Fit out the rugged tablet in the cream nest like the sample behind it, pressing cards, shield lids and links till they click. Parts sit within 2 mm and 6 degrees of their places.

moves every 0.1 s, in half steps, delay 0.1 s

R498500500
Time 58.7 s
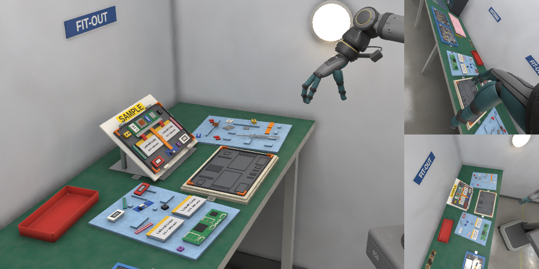C525 R577618563500600500401500486081t513490603i518589604m503590605e646581506

B501496500
B505487500
B509474500
B513461500
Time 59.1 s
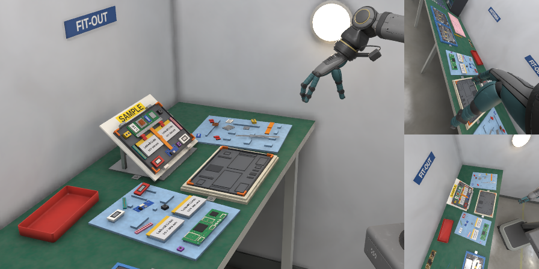C525 R575618566500600500401500486081t513490603i518589604m503590605e645581508

B517451501
B519445501
B520441501
B520441500
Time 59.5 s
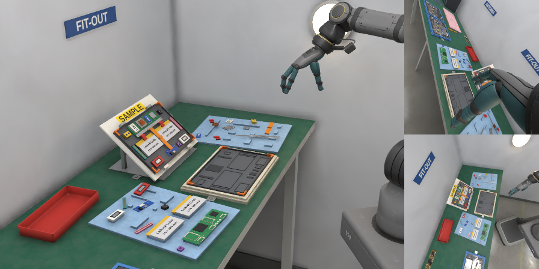C525 R565618586500600500401500486081t513490603i518589604m503590605e635581526

B520444500
B517451501
B514460501
B510471500
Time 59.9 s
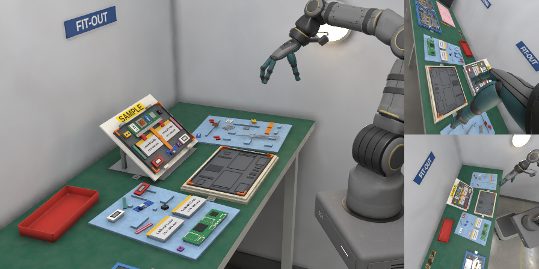C525 R552619610500600500401500485081t513490603i518589604m503590605e622581552

B506484500
hold
hold
hold
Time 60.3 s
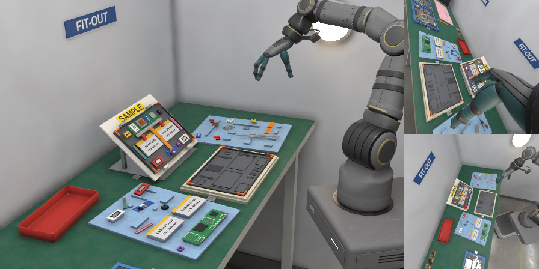C525 R550618613500600500401500485081t513490603i518589604m503590605e620581556

hold
hold
hold
R485506493500502500500t500502501i500498501m500497500
R471514484500504500500t500508501i500492501m500492500
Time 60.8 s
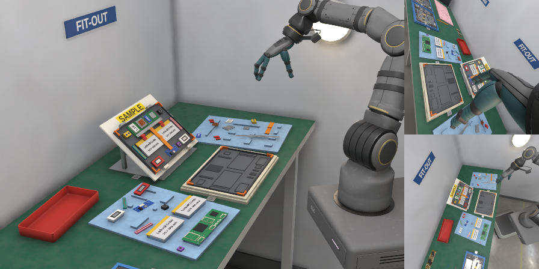C525 R551618613500600500401500486081t513490603i518589604m503590605e620581556

R444530466500510500500t500511501i500489501m500488500
R422542451500514498500t500507500i500495500m500494500
R403554435500518498500t500505500i500496500m500495500
R394560427500518498500t500505500i500497500
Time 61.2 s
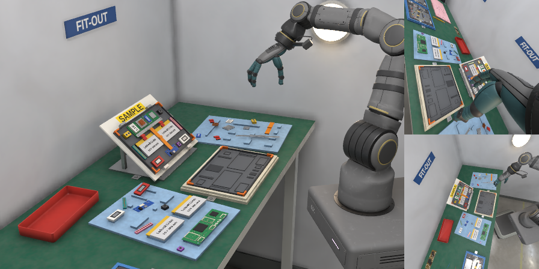C525 R542623608500600500400500491067t513499605i518579605m503580605e618579553

R391562423500520500500t501519500i500487500m500493499
R392562419500520500500t500503500i500499500m500499500
R395562415500520500500t500497500
R398562412500520500500
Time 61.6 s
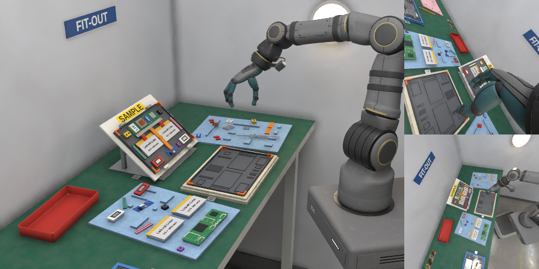C525 R524634595501600500400501503050t513511605i518571606m503575605e609575548

R400564408500520500500
R403564405500520500500
R408562402500520500500
R412562400500520500500t500499500
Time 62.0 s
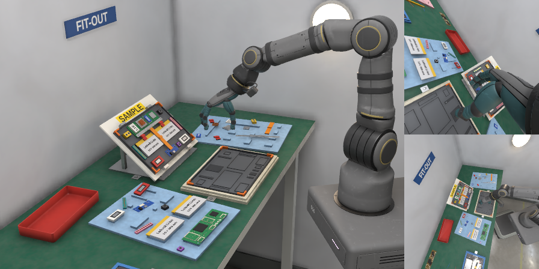C525 R506645579502600500401502515061t513503605i518577606m503577605e594573539

R415562397500520500500
R420562394500520502500
R425562389500520502500
R431562388500520500500
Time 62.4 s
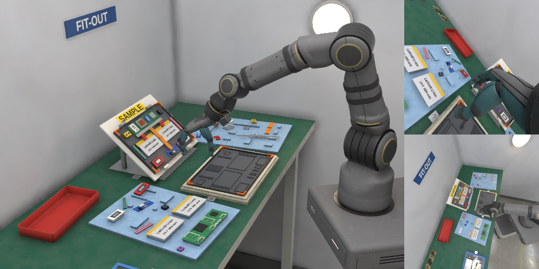C525 R489658558502600499404503529062t513502605i518577606m503577605e576577521

R434562384500520500500
R440562384500520500500
R447558389498518500500
R457554399498516500500e473576411
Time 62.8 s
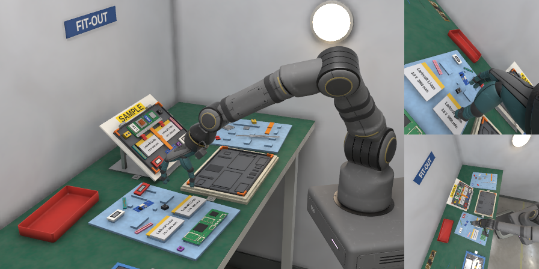C525 R479668540503600499408503539062t513502605i518577606m503577605e568586507

R467546420500514502500e482568429
R476540436500510502500e488556447
R484534458500508500500
R489528473
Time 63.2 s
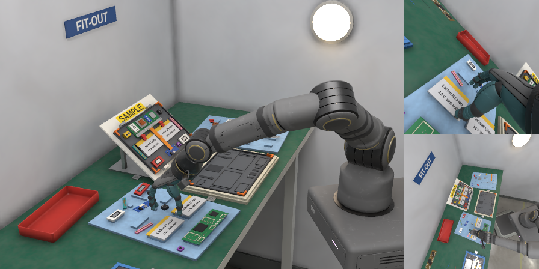C525 R472677524503600499412503548062t513502605i518577606m503577605e564598493

R495520487
R497512493
R498506498
hold
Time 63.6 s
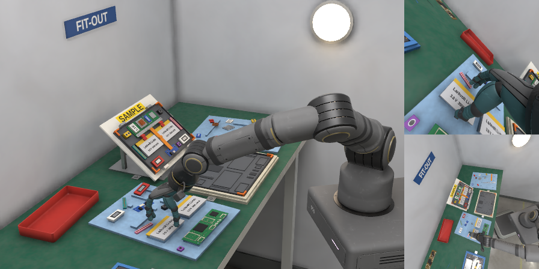C525 R471681520503600499413503549062t513502605i518577606m503577605e563602490

hold
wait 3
R500502502
R502508502500502502500
R501512504
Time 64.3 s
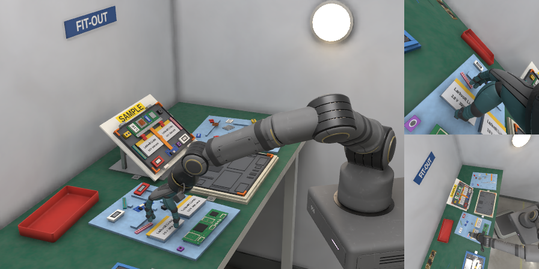C525 R471682520503600499413503550062t513502605i518577606m503577605e562602490

R502512502
R500512502
R500514502
R500514502
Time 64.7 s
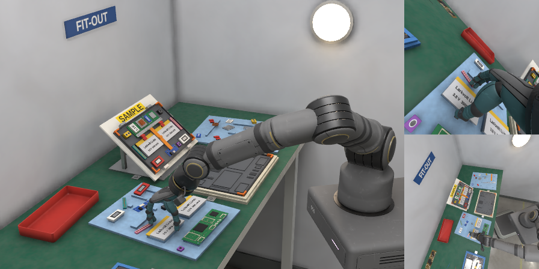C525 R471684520502600499414503550062t513502605i518577606m503577605e562603490

R500514502
R500512502
R500512502
R500514502
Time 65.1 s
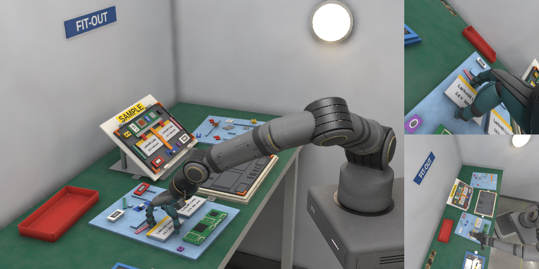C525 R471686520502600499413502550062t513502605i518577606m503577605e561604490

R500512500
R500500502
R500498500m500500501
hold
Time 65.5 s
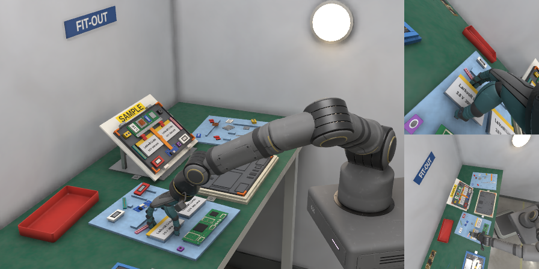C525 R471687520502600499413502550062t513502605i518577605m503577605e561604490

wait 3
R500498500
R500496500
hold
hold
